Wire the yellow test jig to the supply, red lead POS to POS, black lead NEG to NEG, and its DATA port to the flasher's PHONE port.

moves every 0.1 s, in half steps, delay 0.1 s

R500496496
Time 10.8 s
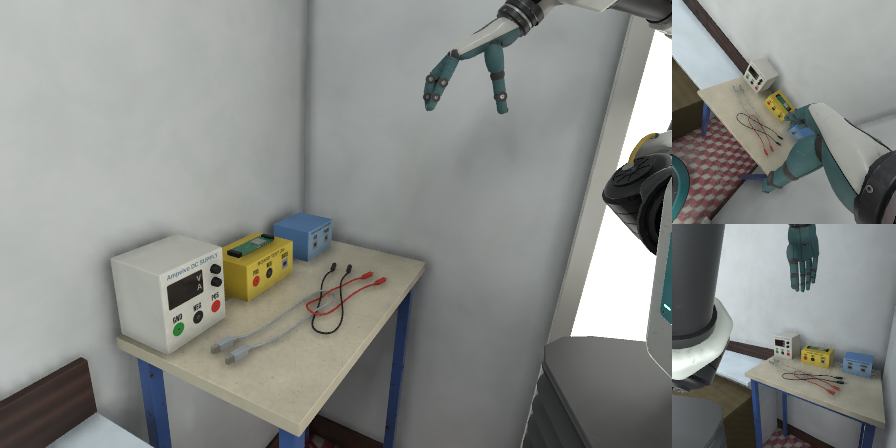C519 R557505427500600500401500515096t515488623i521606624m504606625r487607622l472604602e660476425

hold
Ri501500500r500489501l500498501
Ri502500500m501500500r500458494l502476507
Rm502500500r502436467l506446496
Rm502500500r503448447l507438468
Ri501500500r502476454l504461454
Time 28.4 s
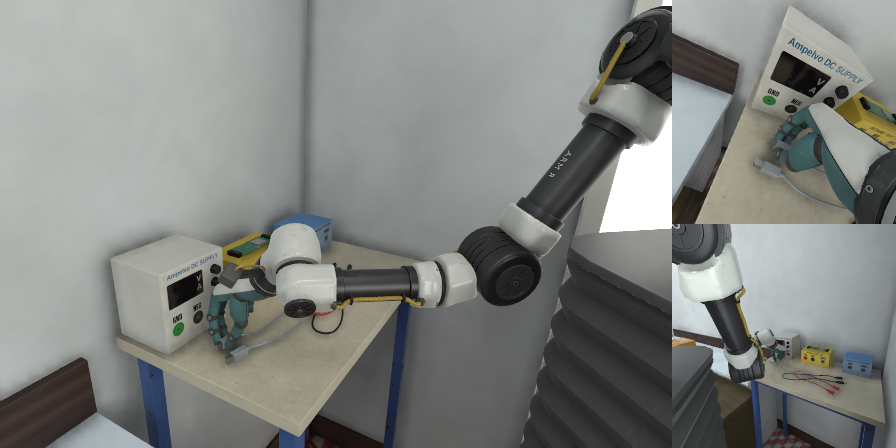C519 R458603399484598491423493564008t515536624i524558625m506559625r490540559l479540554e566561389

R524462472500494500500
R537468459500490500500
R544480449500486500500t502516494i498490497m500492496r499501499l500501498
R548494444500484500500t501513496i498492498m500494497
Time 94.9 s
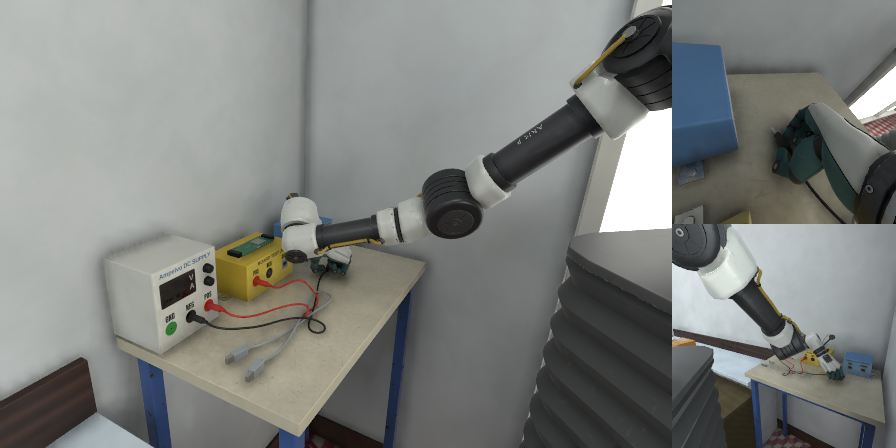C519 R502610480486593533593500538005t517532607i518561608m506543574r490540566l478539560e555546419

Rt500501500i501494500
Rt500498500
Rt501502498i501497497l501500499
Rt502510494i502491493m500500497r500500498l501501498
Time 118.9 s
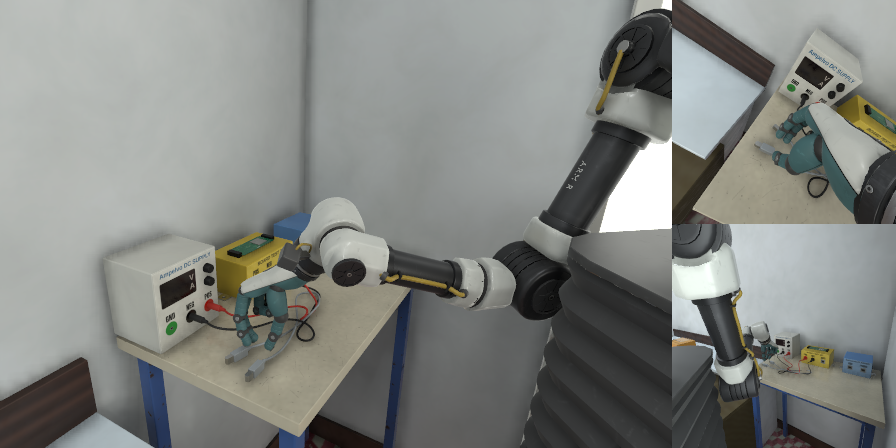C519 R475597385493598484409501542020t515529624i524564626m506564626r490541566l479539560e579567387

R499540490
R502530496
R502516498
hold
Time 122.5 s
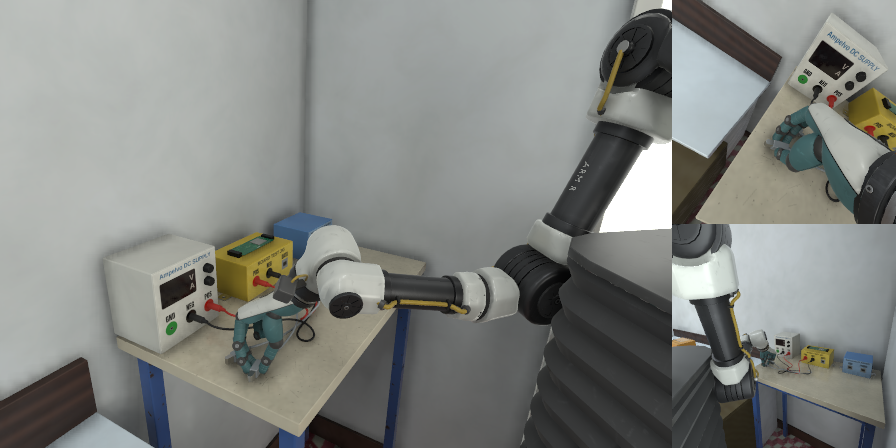C519 R474605384493598484409501542006t514536624i527555625m507559625r490543556l478541551e580567386

hold
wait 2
Rt508533484i493483492
hold
hold
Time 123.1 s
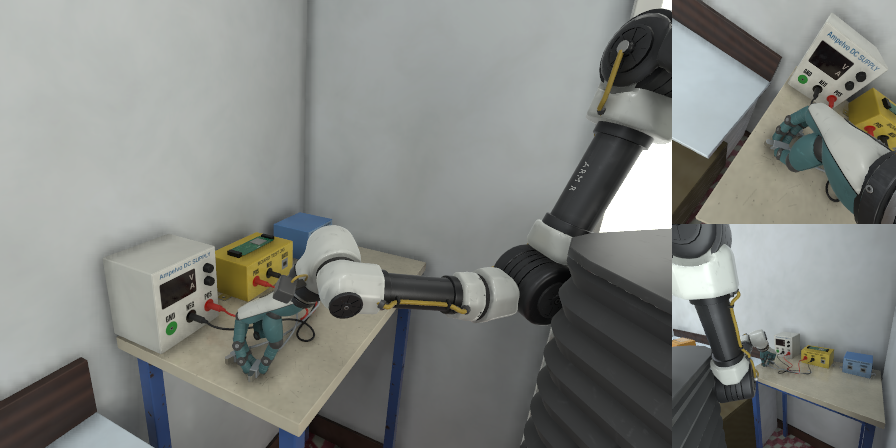C519 R474605384493598484409501542007t514536624i528555625m507559625r490543556l478541551e580567386

R502486498
R502472498t508534483i492482491
R502460498
R502458500
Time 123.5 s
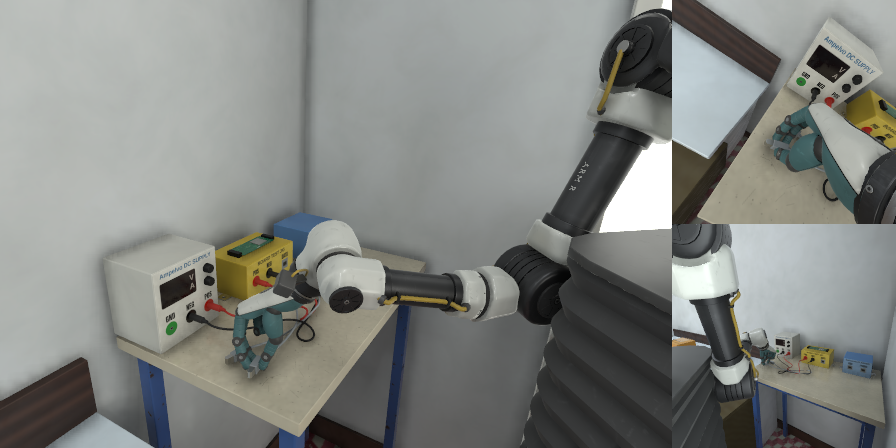C519 R474601383493598484409500542007t515536624i526556625m507558625r490543556l478541551e579567386

R502468500
hold
R502494498
hold
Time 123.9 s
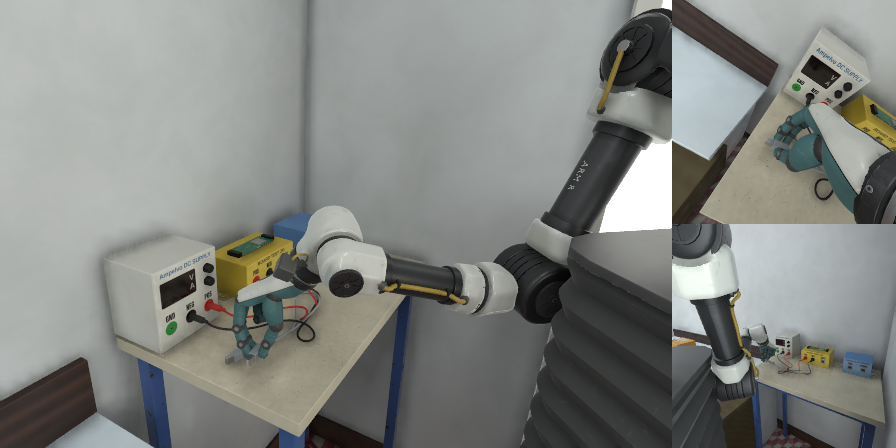C519 R474597384493598484409500542007t515536624i525556625m507558625r490543556l478541551e579566386

hold
Rt500500501i500504500m501507500l501500500
Ri500507500m501507499
Ri500507500
Ri500507500m501507499
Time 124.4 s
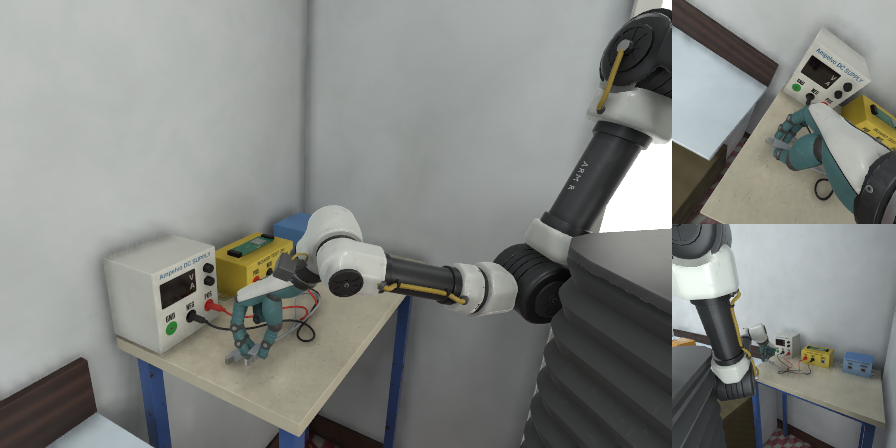C519 R474597384493598484409500542013t515535625i525563625m507564624r490543556l479541551e579566386

Ri500507500m500506501
Ri499505500m498504501
Ri497502500m497501501
Rm497499501
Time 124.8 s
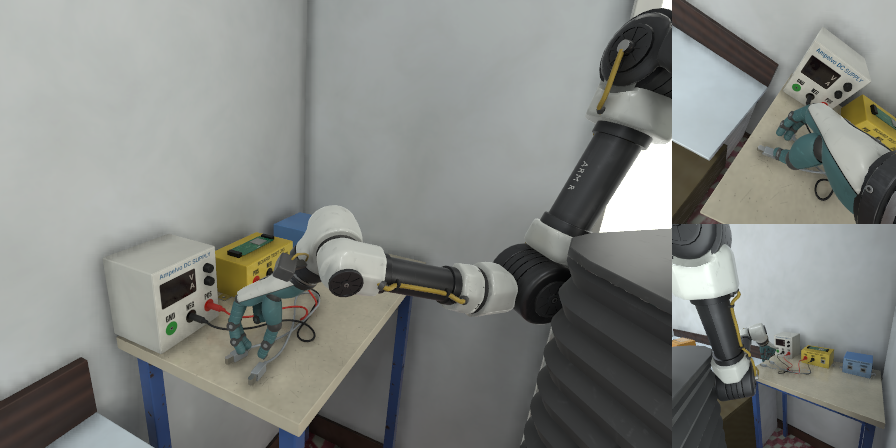C519 R474597384493598484409501542019t515535625i524569625m506570625r490543556l479541551e579566386

hold
Ri499500500
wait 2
Ri500493501m499492501
Ri500486496m500487495
Ri500486496m501487495
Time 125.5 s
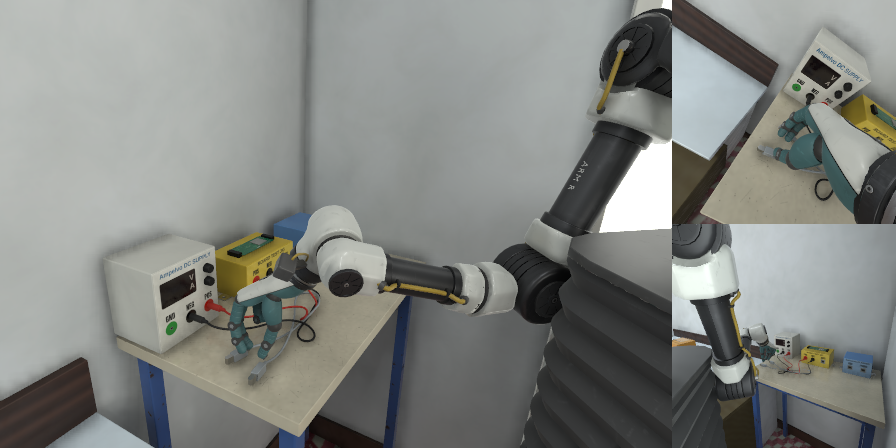C519 R474597384493598484409501542015t515535625i522566626m504565626r490543556l479541551e579566386

Ri500486495m501487494
Ri499487494m501488493
Ri499487493m500488492
Ri498488493m500489492
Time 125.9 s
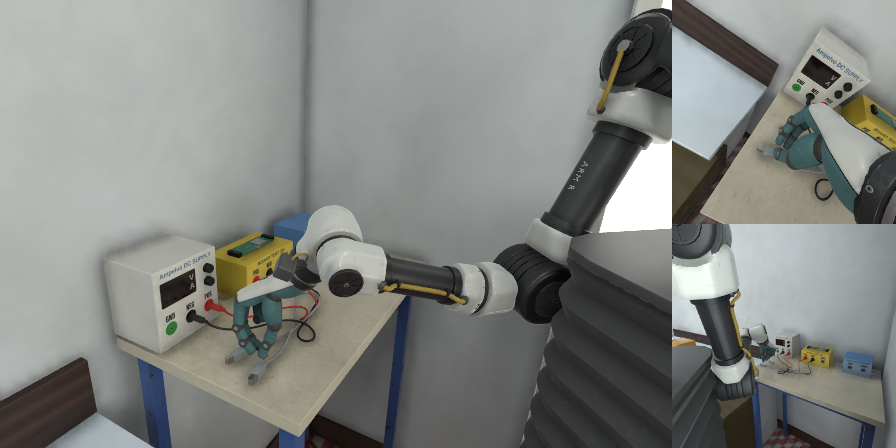C519 R474597384493598484409501542000t515535625i521547618m505548617r490543556l479541551e579566386

Ri498489493m500490491
Ri498491493m501490490
Rm500491490
Rm500491490
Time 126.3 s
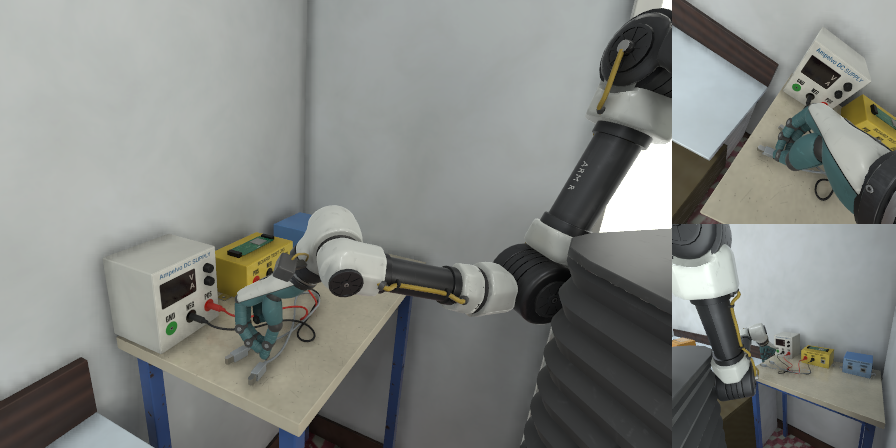C519 R474597384493598484409501542000t515531626i520539614m505536607r490543556l479541551e579566386

Ri499494495m500492490
Ri499494494m500492489
R504494500500498502500t500498499i503522511m501528520r500497510l501498509
R506490502500494502500m501527520
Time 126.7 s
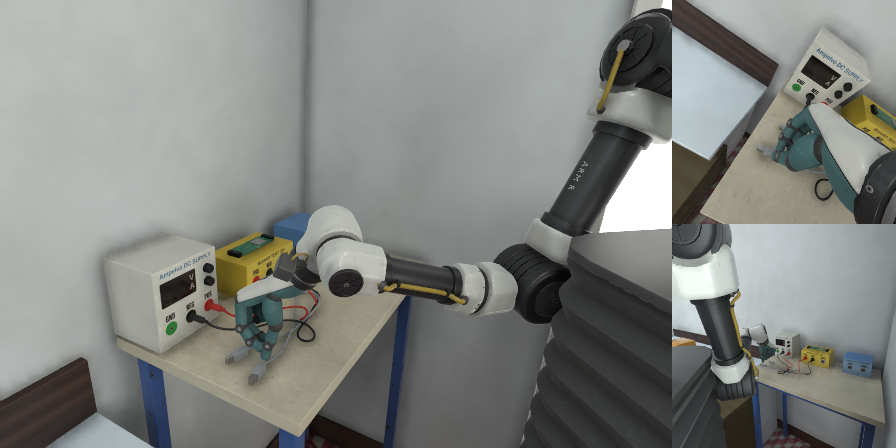C519 R474597384493598484409500542000t516530626i520538612m505532602r490543556l479541551e579566386

R510488503500490500500i503522511
R510486503500490500500i502512504m501515507r500499503l500500502
R510488503500492500500r500500501
R506490502m500506502
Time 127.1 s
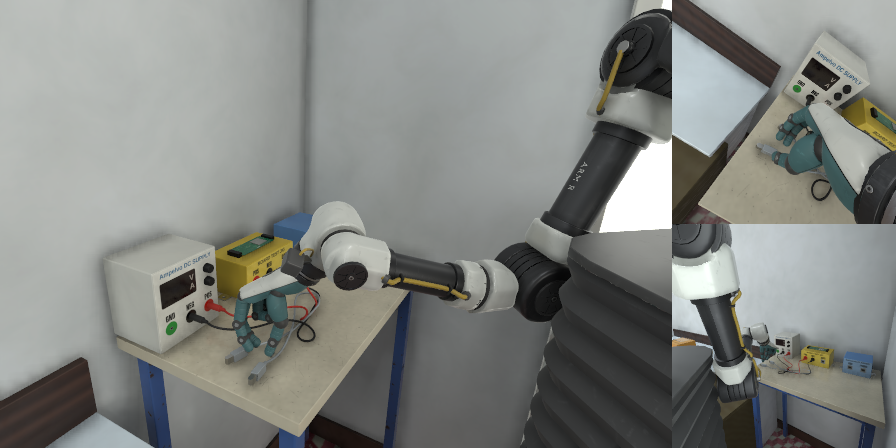C519 R476596384494598484407500537019t515528625i523563625m506561624r490540566l479539560e580567388

hold
Rm500501500
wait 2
R499508492t500501499i500499500m500499500
R497522486
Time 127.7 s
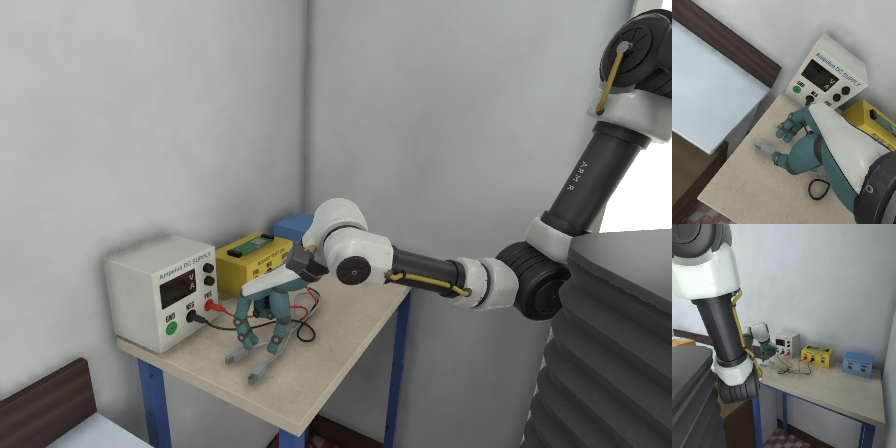C519 R476595384494598484407500536022t515528625i524565625m506565625r490540566l479539560e580567389

R497534484
R497536488
R500532494
R502528496
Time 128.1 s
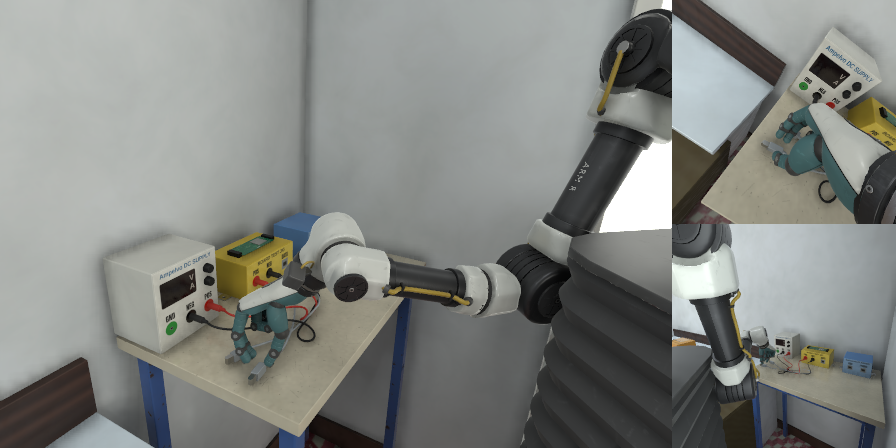C519 R475602382494598484407500535020t515529624i524564625m506564625r490540566l479539560e581567386

R502514498
hold
hold
R502498498t500504500i500496500m500495500
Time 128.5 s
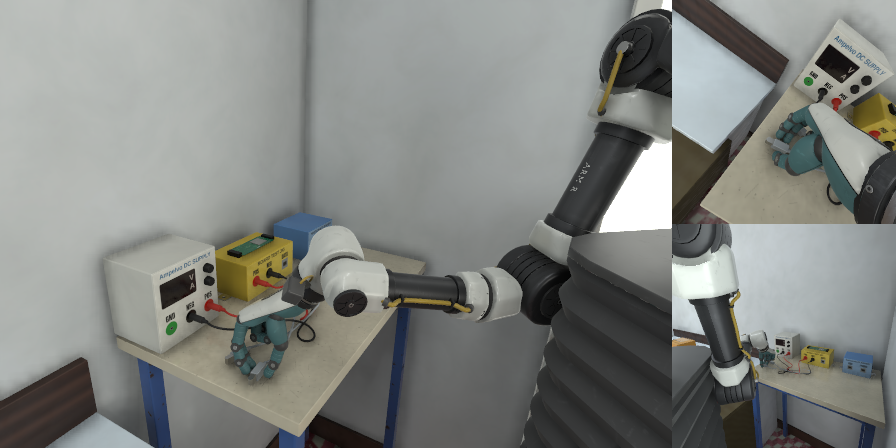C519 R475605382494598483407500536020t515529624i524564625m506564625r490540566l479539560e581567386

hold
Ri500496500m500495500
R502498500t500503500i500496500m500495500
Rt500503500i500496500m500495500
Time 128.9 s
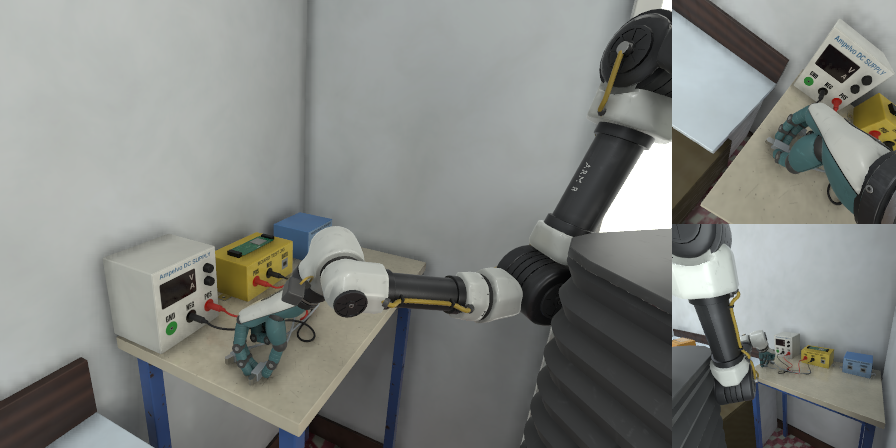C519 R475605382494598483407500536012t515533624i524560625m506559625r490540566l479539560e581567386

Rt500499500i500495500m500499500
Rt500506498i499498499m500497498
Rt502520493i498493497m499491495r500500498l500500498
Rt504532486i497488494m499486492r500500497
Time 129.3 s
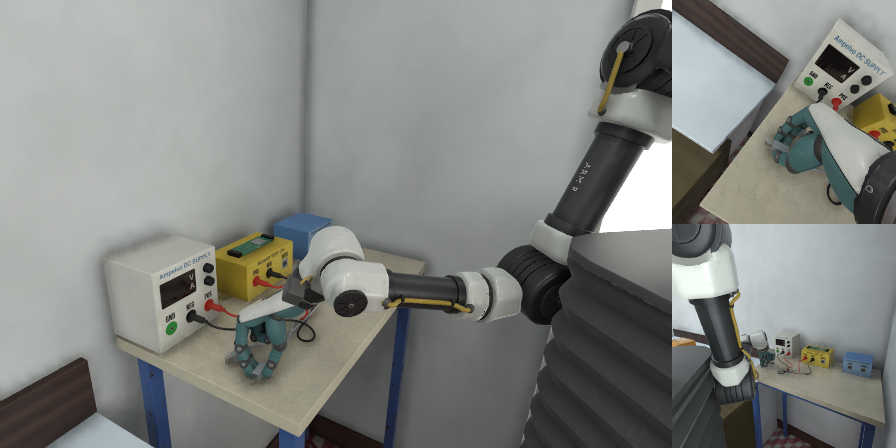C519 R475605382494598483407500536009t515533624i524557625m506557625r490540566l479539559e581567386

Rt504533484i497485493m499485492l501500497
Rt504532485i497484493m499484492r500500497
Rr500500497l501500498
Rl500500498
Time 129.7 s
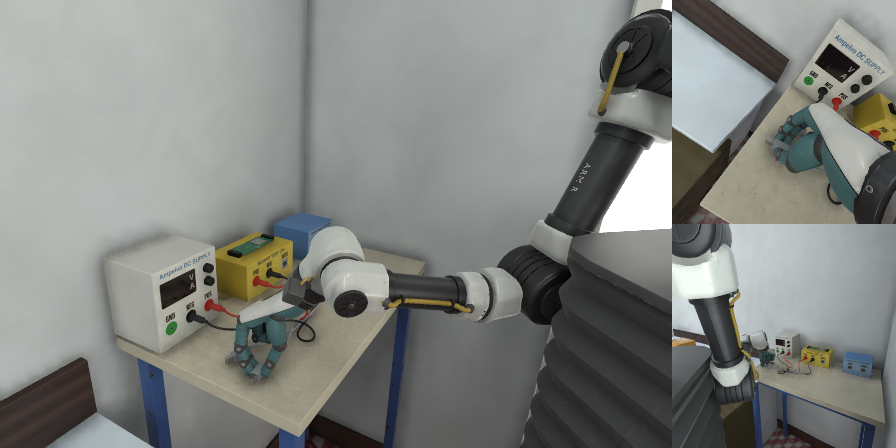C519 R475605382494598483407500536007t515535624i523557625m506557625r491540562l480539556e581567386

R502488498r500500497l500500498
R502474498
R502462498r500500497l500501498
R500458498
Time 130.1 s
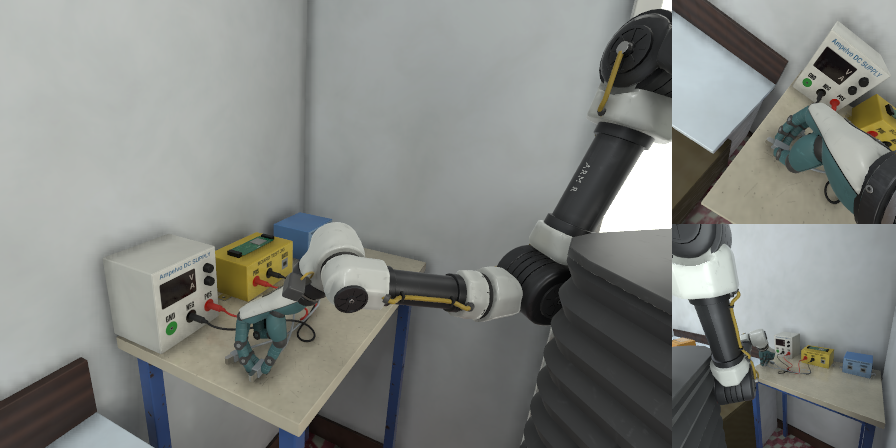C519 R475602382494598483407500536007t515535624i523557625m506557625r491540559l479540554e581567386

R500466500
R500480500t503531485r499501499l500501498
R502490498
R502496498
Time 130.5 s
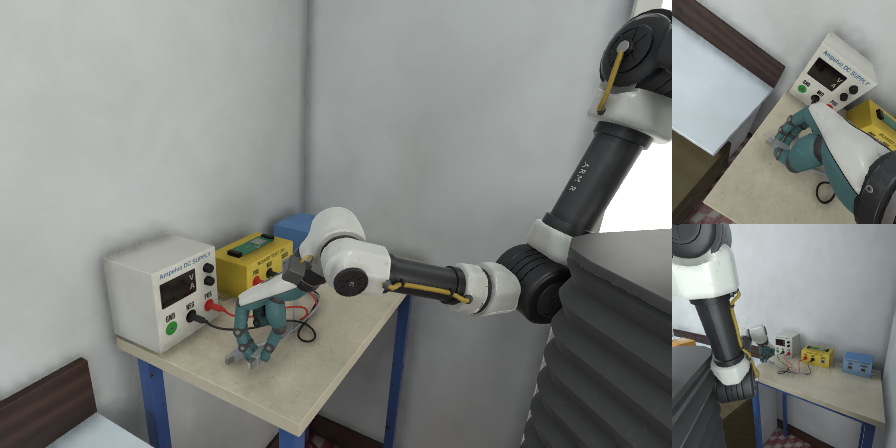C519 R475598382494598483407500536007t515535623i523557625m506557625r490541557l479541552e580567386

Rr500501499l500501499
Rt501508499i500500499m500501499r501500500l501500500
Rt503519495i500507500m501507499r500500501
Ri499507500r500500501
Ri498507500m502507499
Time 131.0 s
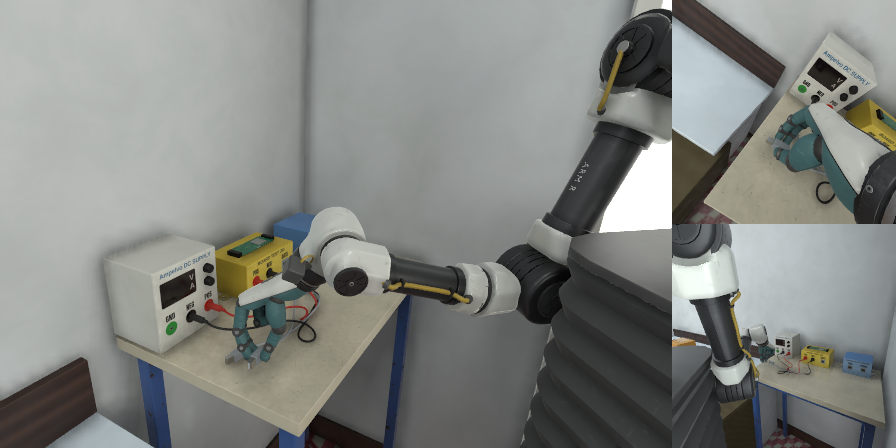C519 R475598382494598483407500536009t516542623i524567626m507566625r490541557l479541551e580567386

Ri498507499m502507498
Rt502512496i500506499m501507498
Rt502511496i503505499m500503499
hold
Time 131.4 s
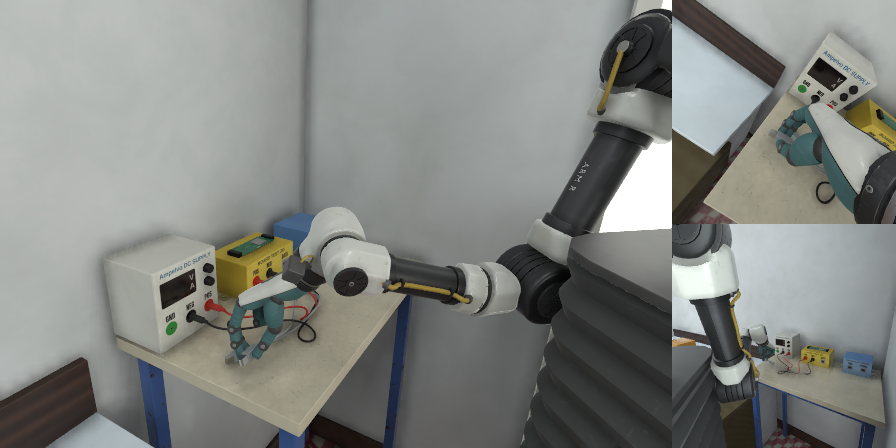C519 R475598382494598483407500536010t518551621i523576625m508575624r490541557l479541552e580567386

hold
hold
Rt501508496i496494501m496493502
Rt501510495
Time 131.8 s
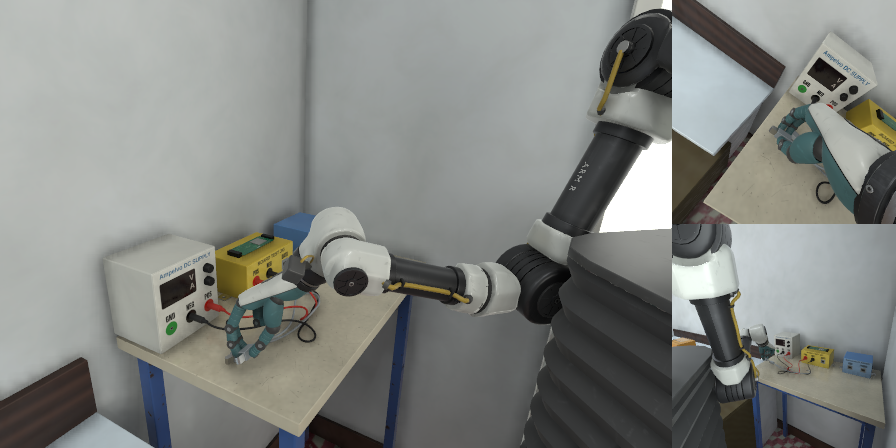C519 R475598382494598483407500536009t519553620i525579625m508577624r490541557l479541552e580567386

Rt502511495i497494501
Rt502512495m499496500
Rt501512495
hold
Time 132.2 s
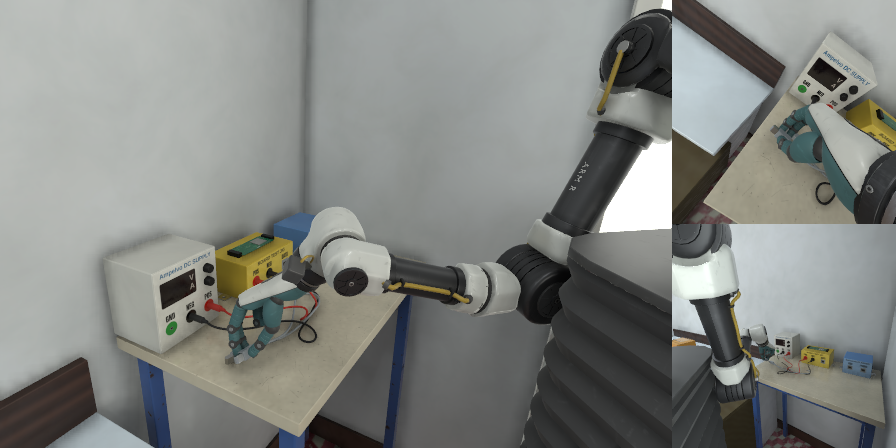C519 R475598382494598483407500536007t519555620i522580627m504574627r490541557l479541552e580567386

Rm500497499
hold
hold
R505486510492508499500
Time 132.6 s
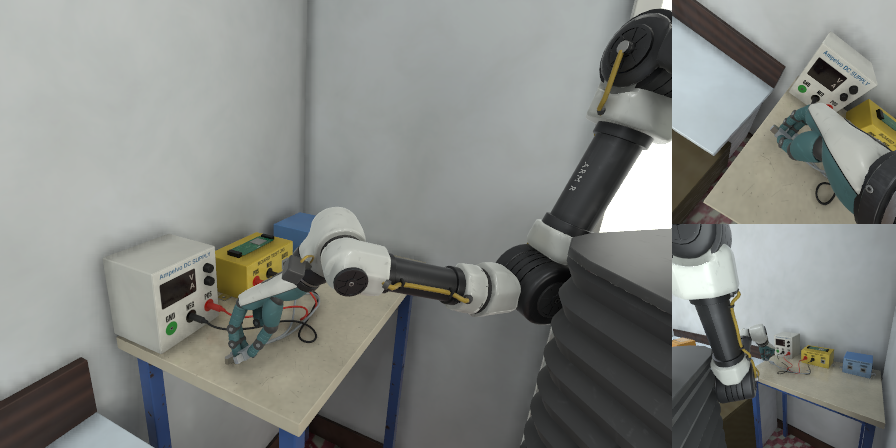C519 R475598382494598483407500536007t519556620i522580627m504575627r490541557l479541552e580567386

R507474519486516495500
R509468535477524494500
R511468541475528492500
R514474549471530492500
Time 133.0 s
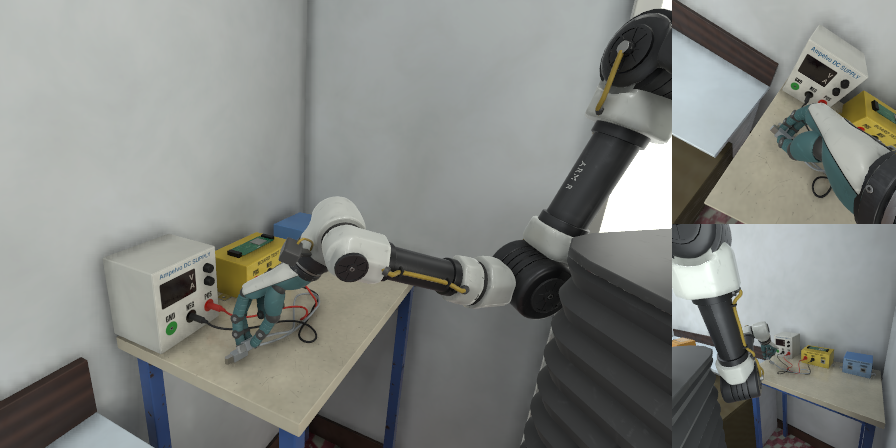C519 R477593387494596472412509547007t519556620i522580627m504575627r490541558l479541552e579566394

R516478549471530492500
R516484553471530490500
R516484553473530490500
R516486557471530490500
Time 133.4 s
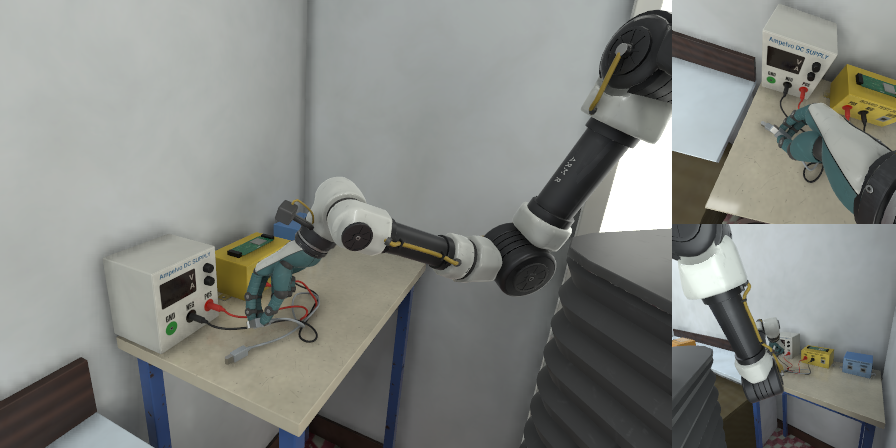C519 R479590396493590457423522560007t519556620i522580627m504575627r490541558l479541552e580563411

R518488557471530490500
R519488561471528490500
R519488565471528490500
R519490569469526488500
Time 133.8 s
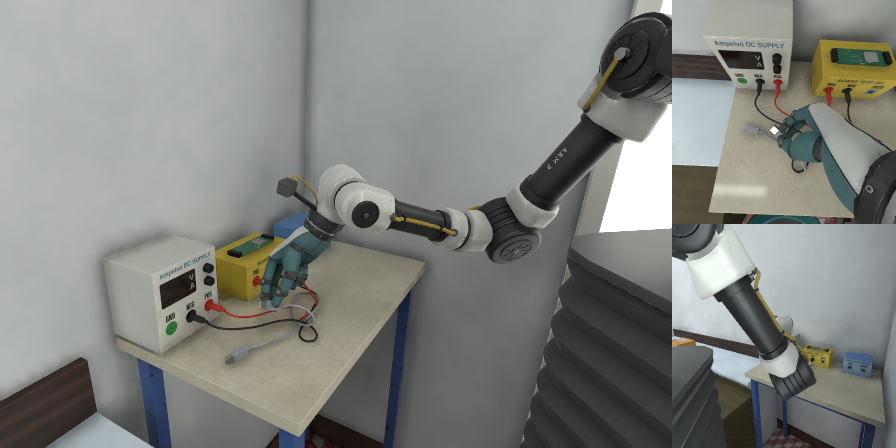C519 R482588407488581442437539567007t519556620i522580627m504575627r490541558l479541552e584554431

R519492573469524488500
R522494575469524486500
R522496577467522486500
R524496580467522486500
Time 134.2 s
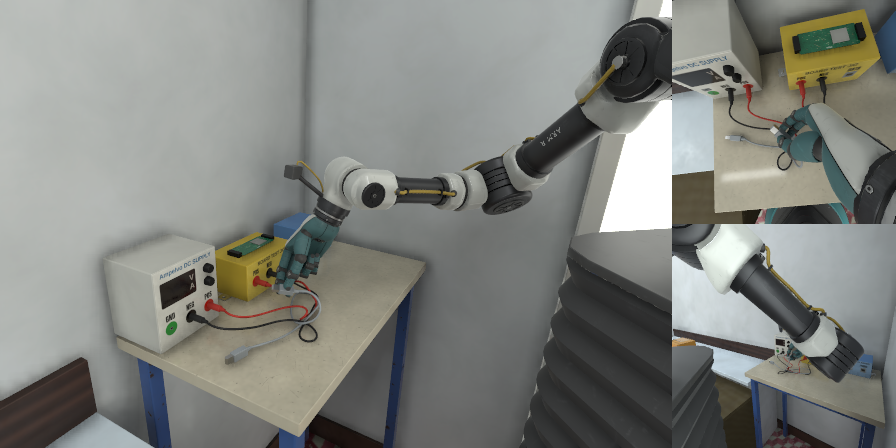C519 R486587420484568429452558566007t519556620i522580627m504575627r490541558l479541552e588535453

R522498585467520486500
R523502587467520486500
R521506587469522486500
R520512581473528488500
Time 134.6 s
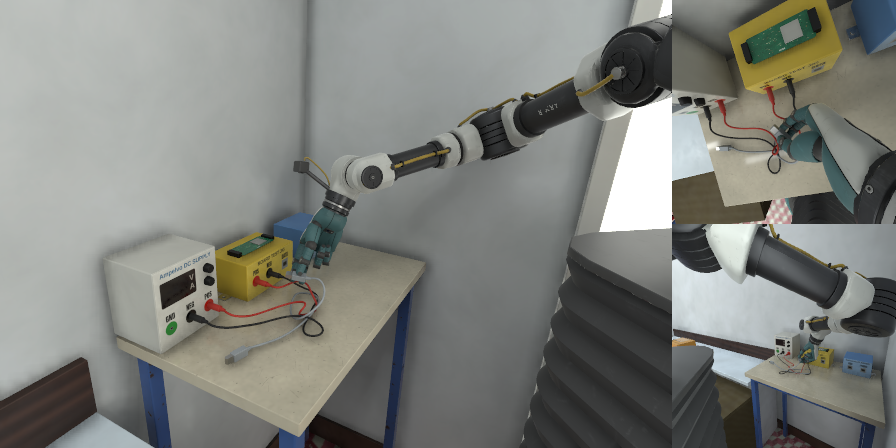C519 R490587436478552418467575557007t519556620i522580627m504575627r490541558l479541552e587513464

R517516569477532490500
R518522559481536489500
R514524553485538491500
R510526547487540491500
